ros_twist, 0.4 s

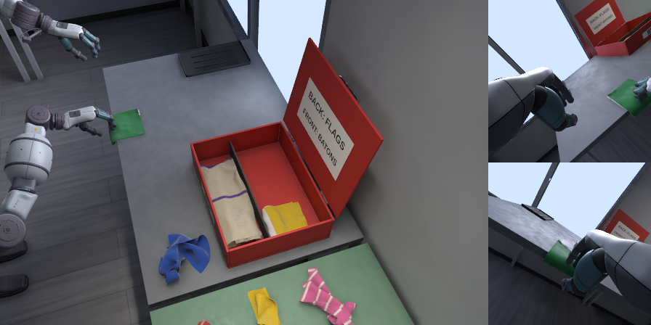R 704 17 7, 48 0 -88, 88 0 48, 40, tips 21 28 153, 30 88 155, 6 88 154. L 721 239 202, 33 -8 -94, -90 26 -34, 29, tips 21 -33 153, 30 -83 155, 6 -83 154. Base. Camera 844 -1278 1254, 21 59 -78, 94 -33 0

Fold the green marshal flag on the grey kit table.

right_twist: {linear: {x: 0.014, y: -0.001, z: -0.003}, angular: {x: 0.00, y: -0.60, z: 0.00}}
right_gripper: {position: 0.034}
right_thumb: {thumb_x: 0.000, thumb_y: 0.006, thumb_z: 0.000}
right_index: {index_x: 0.000, index_y: -0.007, index_z: -0.001}
right_middle: {middle_x: 0.000, middle_y: -0.005, middle_z: -0.001}
left_twist: {linear: {x: 0.000, y: 0.000, z: 0.000}, angular: {x: 0.00, y: 0.00, z: 0.00}}
left_gripper: {position: 0.029}
left_thumb: {thumb_x: 0.000, thumb_y: 0.000, thumb_z: 0.000}
left_index: {index_x: 0.000, index_y: 0.000, index_z: 0.000}
left_middle: {middle_x: 0.000, middle_y: 0.000, middle_z: 0.000}
cmd_vel: {linear: {x: 0.000, y: 0.000}, angular: {z: 0.000}}
